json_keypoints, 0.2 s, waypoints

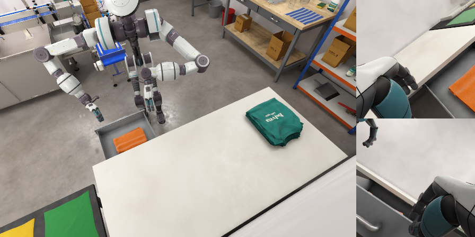R 483 -410 790, 67 29 -69, 63 28 73, 4, tips 21 46 153, 30 70 155, 6 70 155. L 568 22 922, 23 -1 -97, -97 0 -23, 70, tips 21 -13 153, 30 -103 155, 5 -103 154. Base. Camera 1588 61 2094, -58 10 -81, 24 97 -5
{"right": {"points": [403.1, -444.5, 872.2, 475.7, -413.0, 781.2, 490.5, -406.4, 798.4], "thumb": [21.2, 46.0, 152.9], "index": [30.1, 69.7, 154.6], "middle": [5.9, 70.3, 154.8]}, "left": {"points": [540.6, 23.1, 1038.5, 524.3, 21.6, 911.5, 611.5, 21.5, 931.9], "thumb": [21.1, -13.3, 153.2], "index": [30.2, -103.2, 154.7], "middle": [5.5, -103.3, 154.3]}, "base": [0.0, 0.0, 0.000]}

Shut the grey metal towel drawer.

{"right": {"points": [403.0, -449.3, 800.7, 488.0, -410.0, 724.8, 500.0, -404.4, 744.8], "thumb": [21.6, 44.4, 153.0], "index": [30.1, 69.3, 154.1]}, "left": {"points": [525.1, 41.3, 1048.1, 510.7, 42.1, 920.8, 597.7, 40.6, 942.5], "thumb": [21.2, -13.3, 153.2], "index": [30.1, -102.6, 154.7], "middle": [5.5, -102.8, 154.3]}, "base": [-0.5, -0.7, 0.000]}
